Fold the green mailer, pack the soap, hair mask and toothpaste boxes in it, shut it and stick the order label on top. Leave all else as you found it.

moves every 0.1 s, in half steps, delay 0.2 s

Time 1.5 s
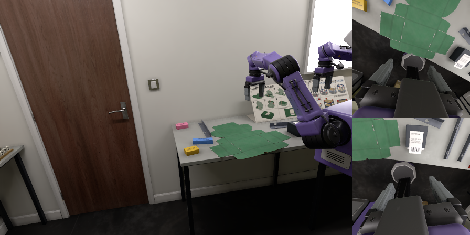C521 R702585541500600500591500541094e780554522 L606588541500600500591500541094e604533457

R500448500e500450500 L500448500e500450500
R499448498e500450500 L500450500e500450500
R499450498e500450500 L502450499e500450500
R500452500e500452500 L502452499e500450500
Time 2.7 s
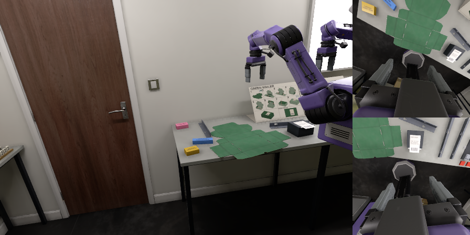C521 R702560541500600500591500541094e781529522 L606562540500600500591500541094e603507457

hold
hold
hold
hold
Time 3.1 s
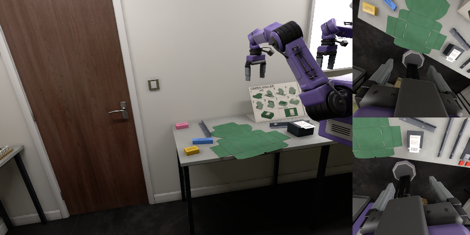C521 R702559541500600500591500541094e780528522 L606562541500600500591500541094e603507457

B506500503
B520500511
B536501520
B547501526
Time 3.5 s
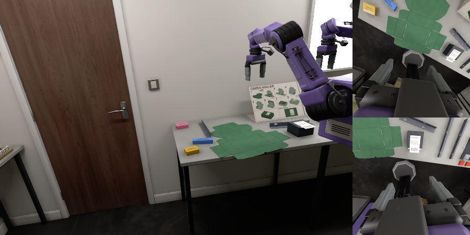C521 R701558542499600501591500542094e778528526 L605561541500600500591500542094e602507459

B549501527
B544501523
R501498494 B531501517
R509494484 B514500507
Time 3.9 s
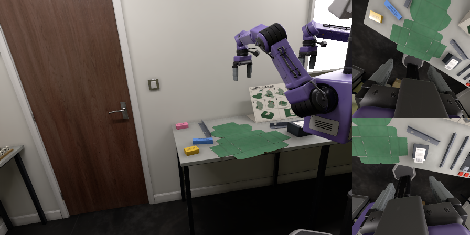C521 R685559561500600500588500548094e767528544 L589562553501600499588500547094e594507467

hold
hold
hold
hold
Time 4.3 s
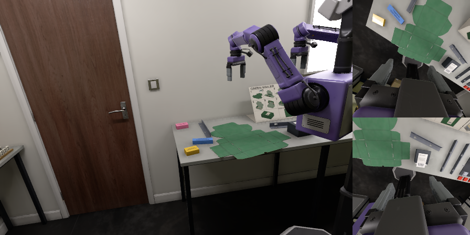C521 R681559563500600500587500550094e760528553 L586561554500600500587500549094e590507471

hold
hold
hold
hold
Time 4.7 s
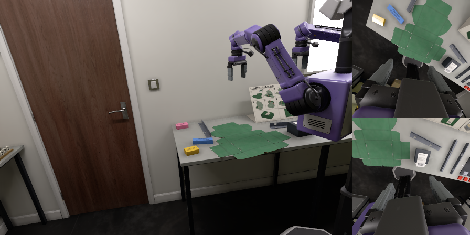C521 R680559565500600500587500550094e760528553 L585562555501600499587500549094e590507471

hold
hold
hold
R487532513500502500479 L491536508500502500476
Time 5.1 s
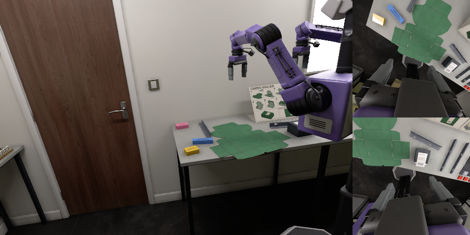C521 R681559564500600500587500550094e760528553 L585561554500600500587500549094e590507471

R478562522500506500460 L489568512500506500460
R471590532500508500478 L485600517500508500461
R465600538500508500477e479534536 L480612523500510500468
R460608541500508500500e475538538 L476620526500508500500
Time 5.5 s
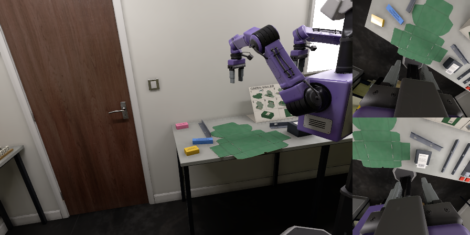C521 R678567567500600500588500547052e758531556 L584571556500600500588500547047e588509473

R460612541500508500480e471538539 L478624525500508500477
R459614542501508502500e468538538 L478628522500508500500
R460616541501508502489e465540538 L478630522503510501500
R459620542501506502500e460542537 L478632525503510501500
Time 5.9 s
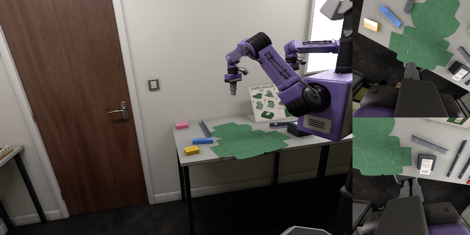C521 R671587574501600500590500543011e753537563 L580593561500600499591500542000e584516480

R458622545501508502500e456542535 L476632526503508501500
R456622546501508502500e452544532 L476632526500508500500
R458620545501508502500e446546531 L478628525500508500500
R459618542501508502500e447548529 L480624523501508502500
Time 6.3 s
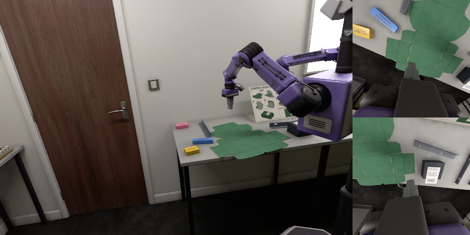C521 R663609582500600500592500539000e745544569 L576616565501600500593500537000e580526489

R460616541501508502500e445548525 L480616523501508502500
R460612541501508502500e442548522 L482608520503508501500
R462606540501508502500e445548518 L483594518502508499500
R465596538501508502500e447546514 L489562512
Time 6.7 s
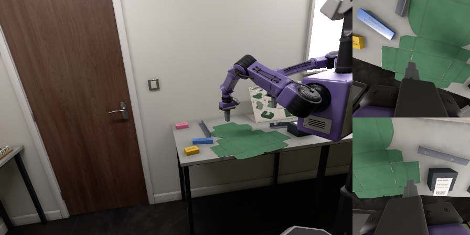C521 R657627589500600499594500535000e738550573 L573635569500600499594500533000e578537495

R471584532501506502500e452546511 L493532507
R480556521
R491528511503502501500 L500502500501500502500
R498508504
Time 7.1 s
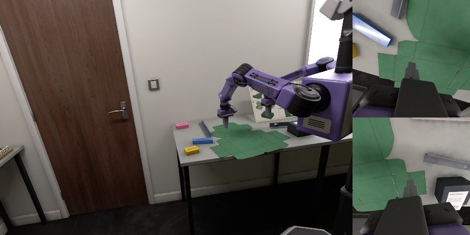C521 R651644595500600499595500531000e728559576 L570646571501600500595499530000e578547500

hold
hold
hold
R498518501 L508518502
R498538501 L517536503
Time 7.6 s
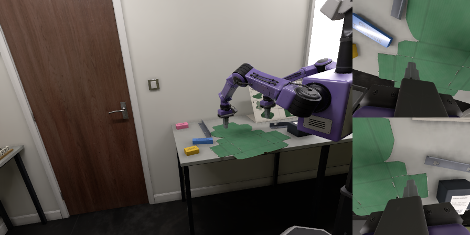C521 R650646596500600500595500531000e726561576 L571646571500600500595500530000e578547500

R499560498 L524558508
R498570501e485540503 L526568509
R498576501 L526576509
R500576500 L522578507
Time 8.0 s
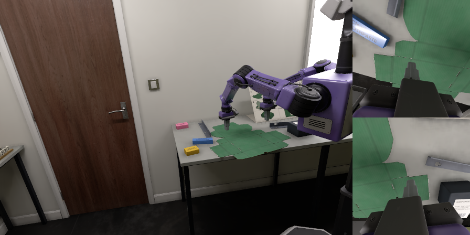C521 R650653596500600500595500531000e724565576 L573653572500600500595500530000e580552503

R500568500 L518572505
R500558500 L511562502
R500544500 L506544501
R501534497 L503532501
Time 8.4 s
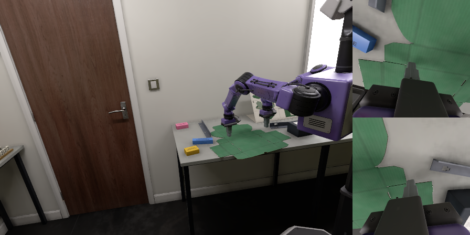C521 R650666596501600500595499531000e720571576 L577666573500600500595500530000e583562506

R500524500e499520498 L500524500
R500520500 L500522500
R500512500 L500518500
hold
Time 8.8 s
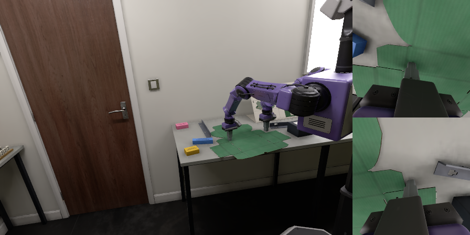C521 R650672596500600500595500531000e719575576 L578672573500600500595500530000e584566507

hold
R496504501 L497516499
R493502500 L497514499
R483500497
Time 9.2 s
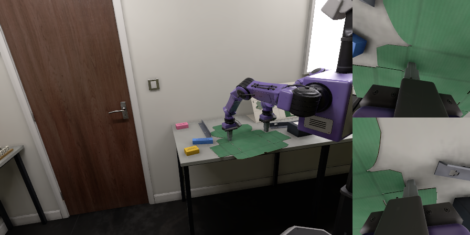C521 R650672596500600501595500530000e719575576 L578672573500600500595500530000e584566507

R477500494
R479500497
hold
hold
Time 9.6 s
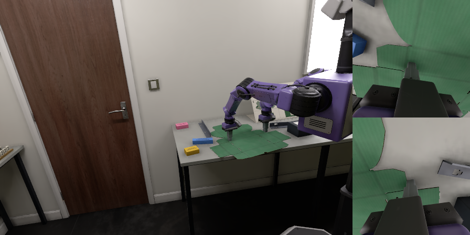C521 R648672595501600501595499531000e717575576 L578672573500600500595500531000e584566507

hold
R490488499498500501500
R489474498
R482458495
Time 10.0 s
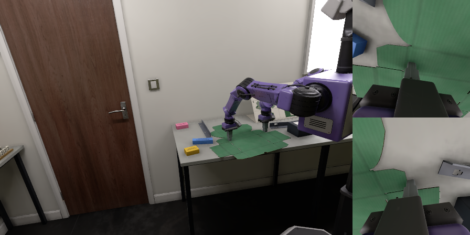C521 R648672595501600501595499530000e717575576 L578672573500600500595500531000e584566507

R481454496
R496478501
R514510507e524506500
R520540508e519522499
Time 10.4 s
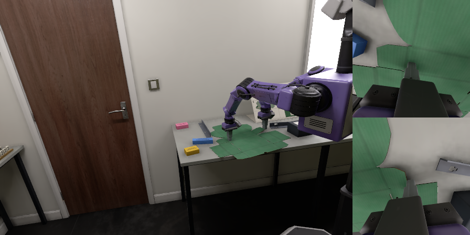C521 R646665595501600500595499530000e717572576 L577672573500600500595500531000e584566507

R509546506e503528498
R491534501
R481514496
R478482496
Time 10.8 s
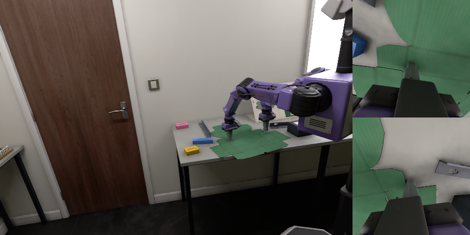C521 R649672595500600500595500531000e718575576 L577672573500600500595500531000e584566507

R479456495
R470438491
R458436487e490468499
R443446483e472482497
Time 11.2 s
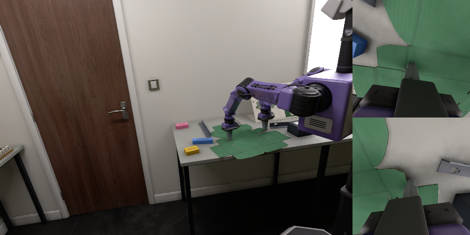C521 R646666595501600500595499530000e717571576 L577672573500600500595500531000e584566507

R429460480
R418480475
R413500474
R416522475
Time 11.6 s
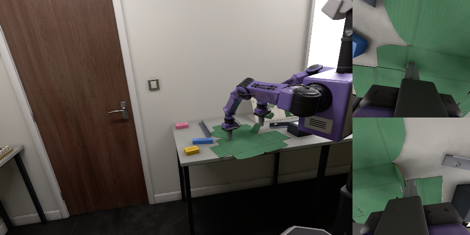C521 R635658591501600500595499531000e709569575 L577672573500600500595500531000e584566507

R425542478e427540474
R443560483e442550474
R460568491
R479562497
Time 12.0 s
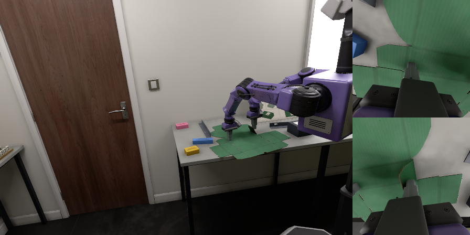C521 R622663587501600500595499531000e696574571 L577672573500600500595500531000e584566507

R491546501
R499526503
hold
hold
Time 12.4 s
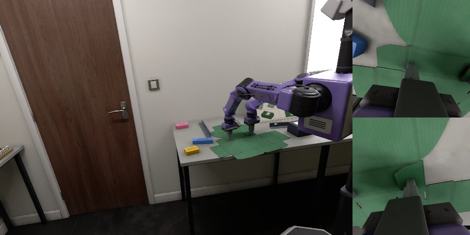C521 R619670586500600500595500530000e692579568 L577672573500600500595500531000e584566507

L481498493
L457486486e470486484
L417482474e453486474
L395486470e446496466
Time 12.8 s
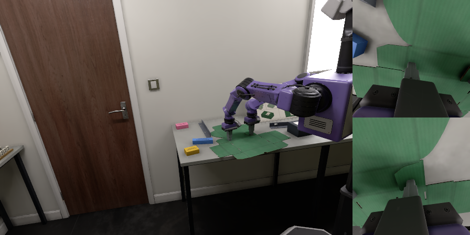C521 R619670586500600500595501530000e692579568 L575671572500600500595500530000e582565506

L388500467e450510466
L399510472
L432518481
L467524491
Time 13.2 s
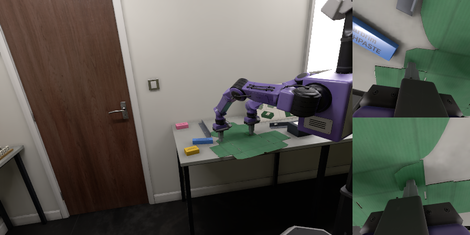C521 R619670586500600500595500530000e692579568 L557669566500600500595500530000e573566500

hold
L503510505
L513504508
L520504508
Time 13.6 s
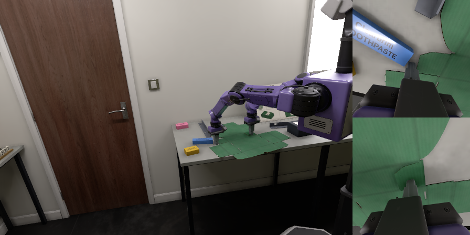C521 R619670586500600500595500530000e692579568 L553672565500600500595500530000e572569499

L516502509
hold
L509502506
hold
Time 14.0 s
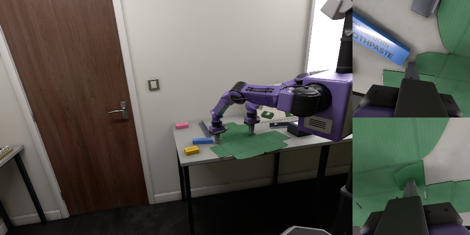C521 R619670586500600500595500530000e692579568 L554672565499600500595501531000e573568500

hold
L509490506
L509476506
L514460507
L516456509
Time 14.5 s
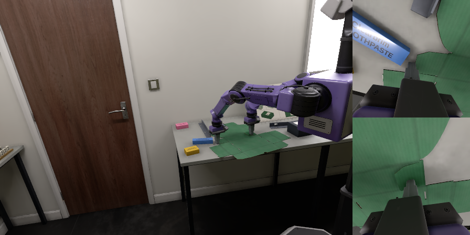C521 R619670586500600500595500530000e692579568 L554670565499600500595501531000e573567500

L499480503
L482512498
L478542496
L488548501
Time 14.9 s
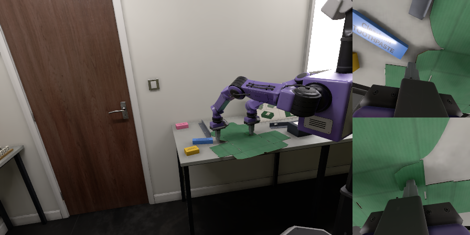C521 R619670586500600500595500530000e692579568 L555665566499600500595501530000e573562500

L506536506
L516512509
L517482508
L517456508
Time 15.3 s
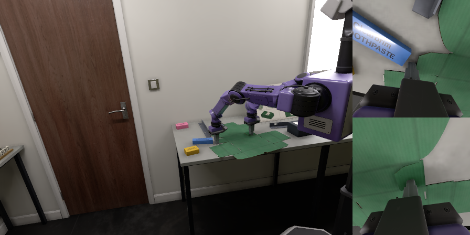C521 R619670586500600500595500530000e693579568 L554672565500600500595500530000e573568500

L529442511
L540438516
L555448521e511454502
L567462525e519464507
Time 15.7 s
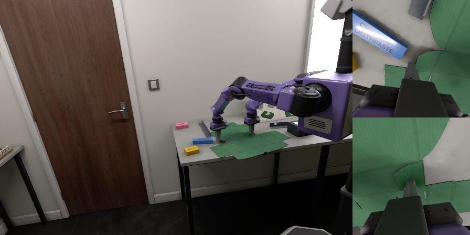C521 R619670586500600500595500531000e692579568 L558663566499600500595501531000e574560500

L579482528e527480515
L583500531
L579524528
L571544527
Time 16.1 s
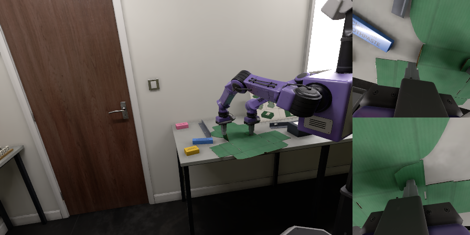C521 R619670586500600500595500531000e692579568 L571658570500600500595500530000e578555502

L554562519
L536568514
L517560508
L506544506
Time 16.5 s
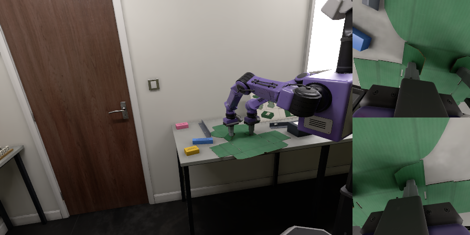C521 R619670586500600500595500531000e692579568 L582666574500600500595500530000e584562507

L499526503
hold
hold
hold
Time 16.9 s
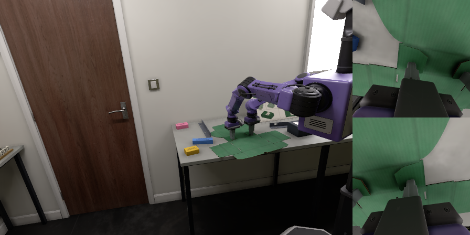C521 R619670586500600500595500530000e692579568 L583670574500600500595500530000e586565508

R502484503 L496486501
R505452504e516468513 L493454500
R509416506e532448519 L491420501
R517398500e538438520 L494400494
R535402484 L502406467
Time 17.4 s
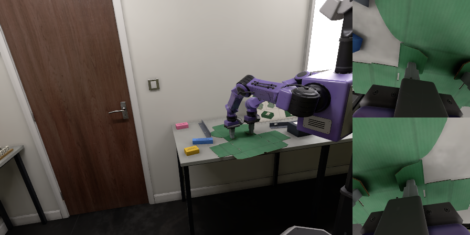C521 R620664587500600500595500530000e695575570 L581664575500600500595500530000e584559507

R554420466 L506426438
R578452447e583448523 L511460408e475410452
R593478435e593462519 L515490393e476424451
R602502426e592478515 L523514383
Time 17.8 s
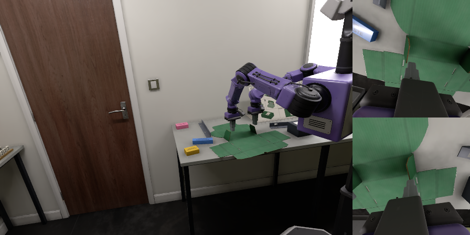C521 R628649582500600500595500531000e706563574 L582650566500600501595500530000e581543500

R604514422e583486509 L527526383
R602528422e578492505 L531536385
R598536424e569500502 L531542392
R595544426e565508500 L531546399
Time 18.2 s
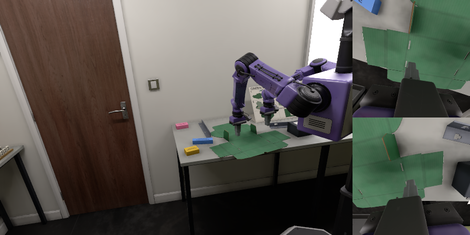C521 R644650571500600500595500531000e718560576 L586653548500600501595500530000e580534495

R586548427e555514499 L527550412
R568558430e532526500 L520560441
R549566433 L510568469
R529578449 L503560491
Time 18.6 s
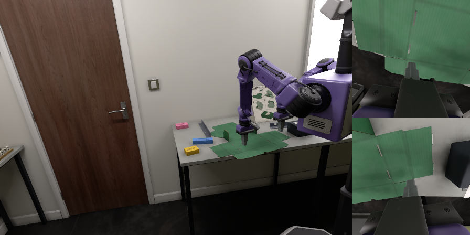C521 R660657558500600500595500531000e730561576 L591661531500600500595500531000e583531495

R514578467 L499544498
R502556482 L498528501
R496526491 L500520500
R486506493e488512501 L502512499
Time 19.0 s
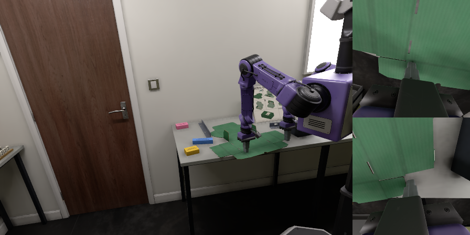C521 R665672549501600500595500531000e728568576 L591672529500600500595500531000e586538501

R479500495
hold
R489500498
R490500499
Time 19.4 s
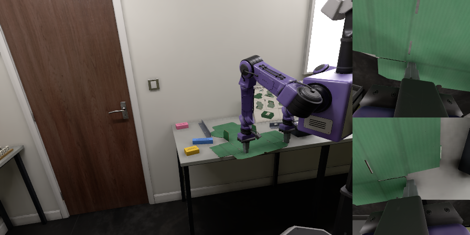C521 R663672548501600500595499530000e726570576 L591672529499600500595501531000e586538501

hold
hold
R490488499
R487474499
R482456498
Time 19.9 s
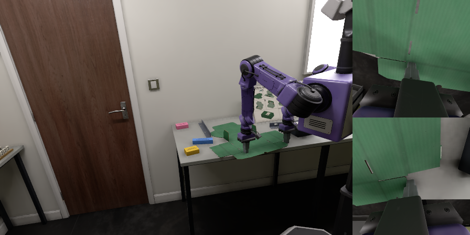C521 R663672548501600500595499530000e725570576 L591672529499600500595501531000e587538501

R481450496
R496474501
R514508507e529508500
R518538509
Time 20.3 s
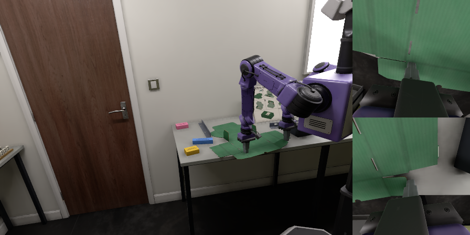C521 R662665547501600500595499531000e725565576 L591672529499600500595501531000e587538501

R509546506
R492534498
R482512495
R479480495
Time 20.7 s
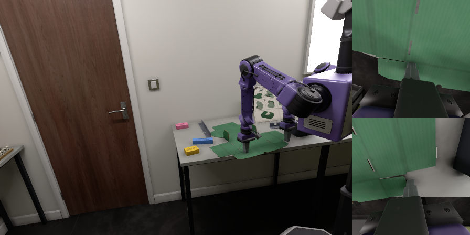C521 R664671548500600500595500531000e726569577 L591672529499600500595501531000e586538501

R479454495
R468436492e496466501
R456434489e486466500
R443444483e464476497
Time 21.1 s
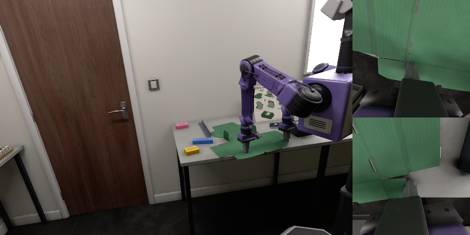C521 R662669548501600500595499531000e725567577 L591672529499600500595501530000e586538501

R432460481
R419480477
R414496476
R418520475e422522488
